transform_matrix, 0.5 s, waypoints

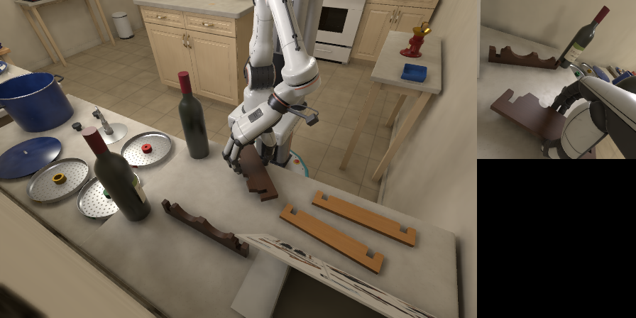R 508 207 53, 3 0 -100, 72 -69 2, 67, tips 21 20 176, 34 108 178, 9 109 178, -14 61 80, -31 59 72. Base. Camera 953 454 595, -58 -38 -72, -52 85 -3
matrix: 0.693 0.720 0.031 0.508 0.720 -0.694 0.001 0.207 0.022 0.021 -1.000 0.053; gripper: 0.067; thumb: 0.021 0.020 0.176; index: 0.034 0.108 0.178; middle: 0.009 0.109 0.178; ring: -0.014 0.061 0.080; little: -0.031 0.059 0.072
base: 0.000 0.000 0.000

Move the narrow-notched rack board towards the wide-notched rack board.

matrix: 0.907 0.421 0.019 0.494 0.421 -0.907 -0.006 0.212 0.015 0.014 -1.000 0.054; gripper: 0.053; thumb: 0.022 0.037 0.175; index: 0.033 0.101 0.177; middle: 0.009 0.102 0.176; ring: -0.015 0.061 0.080; little: -0.030 0.059 0.072
